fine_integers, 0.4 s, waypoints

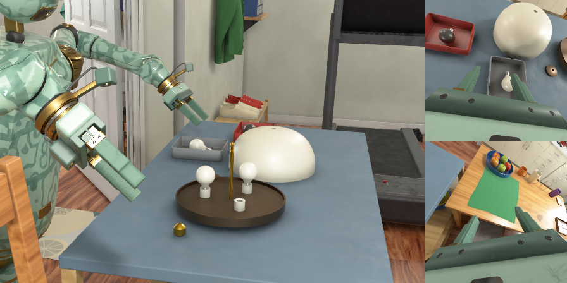R 510 -425 242, 78 -13 -62, 31 -77 56, 80. L 422 503 97, 74 -10 -67, -10 -99 4, 68. Base. Camera 739 -1119 526, -16 94 -29, 98 17 2
50983,-42507,24245,23926,7605,10875,8017,42179,50287,9659,27948,-1164,12473,6755,0,0,0

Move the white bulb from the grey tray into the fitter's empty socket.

50989,-42496,24255,23928,7608,10877,8017,39557,46812,7422,27752,-1514,12103,7055,-2,-1,2
